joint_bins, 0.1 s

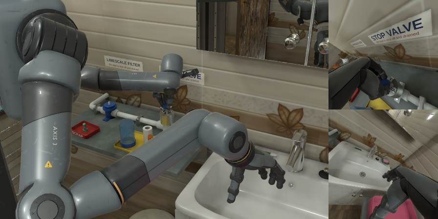R joints -32 35 15 131 38 -63 4, 390 -425 215, 0 1 -100, 100 0 0, 96, tips 17 -13 122, 29 106 123, 6 107 125, -18 107 121. L joints 26 12 -38 74 -8 -105 115, 568 184 127, 0 1 -100, -19 -98 -1, 18, tips 17 -28 123, 25 -64 125, 6 -62 124, -13 -40 66. Torso joints 910. Base. Camera -158 -917 819, 48 74 -48, 82 -57 -5

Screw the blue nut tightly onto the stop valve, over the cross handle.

128 128 128 128 128 128 128 255 128 128 128 128 128 128 128 128 128 128 128 128 122 140 121 143 130 142 109 2 128 125 127 128 130 127 128 129 127 128 128 128 128 128 128 128
